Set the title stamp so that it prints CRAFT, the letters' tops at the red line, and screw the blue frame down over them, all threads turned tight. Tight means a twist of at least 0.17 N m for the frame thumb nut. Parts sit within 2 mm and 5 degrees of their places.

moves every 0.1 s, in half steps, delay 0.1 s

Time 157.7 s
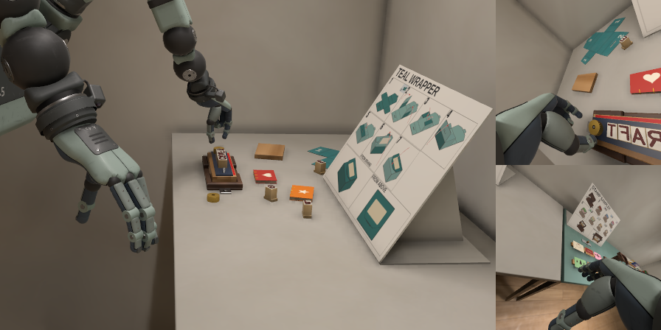C518 R465568410500600500585500447081t513490603i518589604m503590605r489590602e382508404 L489594599500600501444501417022t512485604i513437605m505464563r492466555e446483571

hold
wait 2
Lt500503501i500496501m500500504
Lt500511501i502487501m499497518
Lt500519500i504482500m499479535
Lt500521498i505480498m499459536
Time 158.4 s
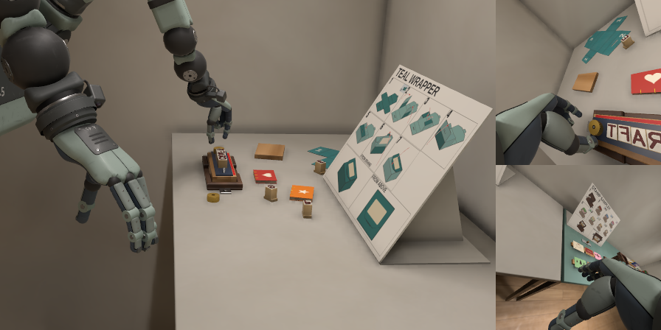C518 R465568410500600500585500447081t513490603i518589604m503590605r489590602e382508404 L489594599500600501445501417028t512488605i513432606m505464568r492466555e446483570

Lt500516498i505486498m501451524
Lm501468508
Li502497499m501482501
hold
hold
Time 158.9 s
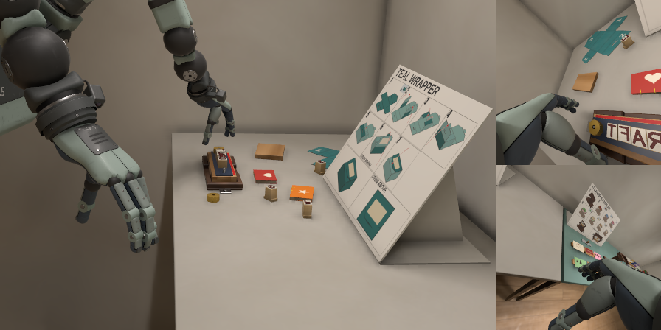C518 R465568410500600500585500447081t513490603i518589604m503590605r489590602e382508404 L489594599500600501445501417081t512510603i519411604m505414605r492466555e446483570

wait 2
Lt500494501i500506501m500502499
L500502500498502500500t500491501i500510501m500505499
L502506498t500488501i500512501m500508500
L500506500t500489500i500511500m500510500
L500506500t500489500i500510500m500511500
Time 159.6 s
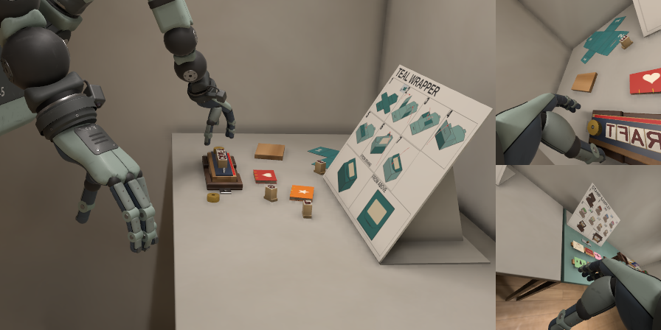C518 R465568410500600500585500447081t513490603i518589604m503590605r489590602e382508404 L489595598500600500444500417071t512502604i519420605m505415605r492466555e447484571

L498506502t500489500i500511500m500511500
L498506502i500511500m500511500
L498506502t500493500i500505500m500511500
L498508502i500504500m500505500
L498508502t500497500m500505500
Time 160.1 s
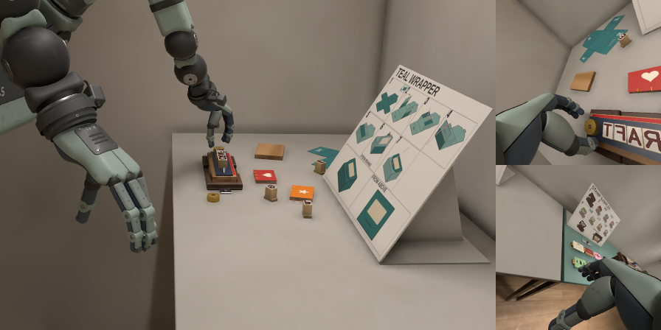C518 R465568410500600500585500447081t513490603i518589604m503590605r489590602e382508404 L489596598500600500444500417041t512488605i519436605m505432605r492466555e448485571

L498508502t500499500m500501500
L498508502t501494499i500504500m500504500r500500499
L498508502t500498500i500501500m500502500r500500501
L498506500t500495500i500502500m500502500r499500500
L498506500t500501500i500499500r500500501
